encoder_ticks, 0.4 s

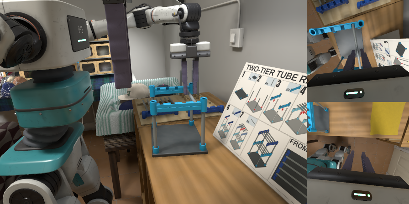R joints 142 80 -106 121 -63 115 -135, 301 -365 337, 0 0 -100, 1 -100 0, 30. L joints 101 12 -98 79 -78 87 -27, 495 21 195, 0 -1 -100, 100 -4 0, 22. Torso joints 384. Base. Camera 333 -706 406, 4 95 -32, 100 -6 -6
3661,2960,838,3424,1326,3354,514,30,3199,2186,937,2943,1157,3033,1743,22,384,0,0,2048

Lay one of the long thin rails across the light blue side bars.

3661,2960,838,3424,1326,3354,514,30,3211,2188,975,2866,1198,3127,1452,28,384,0,0,2048
